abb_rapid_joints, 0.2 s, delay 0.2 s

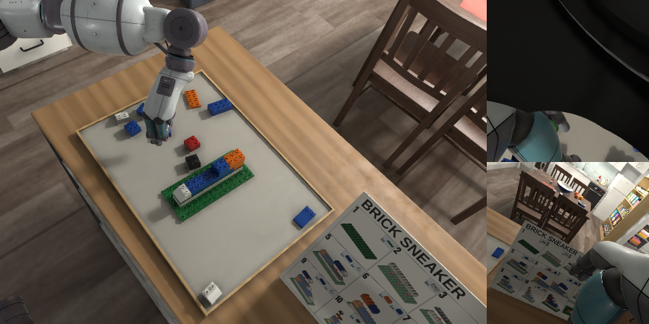R joints 121 67 -39 104 -102 105 -152, 672 -452 365, 0 0 -100, 100 0 0, 119, tips 21 -14 152, 30 130 154, 6 130 155. L joints 128 43 -85 85 130 -98 -93, 715 173 95, -1 -4 -100, 77 64 -3, 24, tips 21 -27 153, 22 -89 155, 9 -54 92. Torso joints 285. Base. Camera 505 -319 848, 37 36 -85, 82 -56 12
T_ROB_R: MoveAbsJ [121.4,67.3,-38.5,103.9,-101.9,105.0,-151.9], vmax, fine, tool0;
T_ROB_R: g_MoveTo 119.0;
T_ROB_R: Set_thumb [21.3,-13.6,151.9];
T_ROB_R: Set_index [29.9,129.6,153.6];
T_ROB_R: Set_middle [5.8,130.3,154.5];
T_ROB_L: MoveAbsJ [127.9,42.8,-85.5,85.5,130.0,-98.4,-92.9], vmax, fine, tool0;
T_ROB_L: g_MoveTo 23.9;
T_ROB_L: Set_thumb [21.5,-27.2,152.8];
T_ROB_L: Set_index [22.2,-89.1,154.8];
T_ROB_L: Set_middle [8.6,-53.8,92.2];
Set_torso [285.2];
Set_base [0.0,0.0,0.0];

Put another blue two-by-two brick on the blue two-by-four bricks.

T_ROB_R: MoveAbsJ [121.0,67.5,-38.6,104.0,-101.9,104.7,-152.0], vmax, fine, tool0;
T_ROB_R: Set_thumb [21.2,-13.5,151.9];
T_ROB_L: MoveAbsJ [129.8,45.8,-92.6,89.6,126.5,-110.5,-117.7], vmax, fine, tool0;
T_ROB_L: g_MoveTo 23.8;
T_ROB_L: Set_thumb [21.6,-27.4,152.7];
T_ROB_L: Set_index [22.0,-88.6,154.7];
T_ROB_L: Set_middle [8.6,-54.2,92.2];
Set_torso [287.0];
